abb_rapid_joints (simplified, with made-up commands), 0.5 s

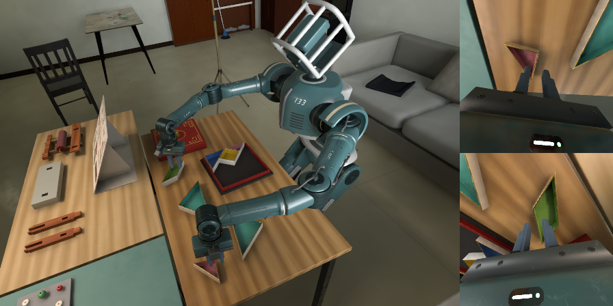R joints 86 17 -87 52 -94 89 -23, 608 -141 69, 0 1 -100, 85 -52 0, 24. L joints 88 39 -90 51 -90 88 -87, 602 363 71, 0 -1 -100, -99 16 0, 24. Torso joints 285. Base. Camera 674 811 858, -25 -73 -63, -92 38 -8
T_ROB_R: MoveAbsJ [86.4,16.9,-87.0,52.4,-93.6,89.1,-23.1], v10, fine, tool0;
T_ROB_R: g_MoveTo 24.2;
T_ROB_L: MoveAbsJ [87.8,38.6,-89.9,50.6,-90.2,87.8,-87.4], v10, fine, tool0;
T_ROB_L: g_MoveTo 24.1;
Set_torso [284.6];
Set_base [0.0,0.0,0.0];

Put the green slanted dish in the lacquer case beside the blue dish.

T_ROB_R: MoveAbsJ [82.8,17.0,-88.0,52.2,-95.0,85.3,-23.3], v80, fine, tool0;
T_ROB_L: MoveAbsJ [87.9,38.6,-89.9,50.7,-90.2,87.9,-87.3], v10, fine, tool0;
Set_base [-0.2,-0.1,0.0];
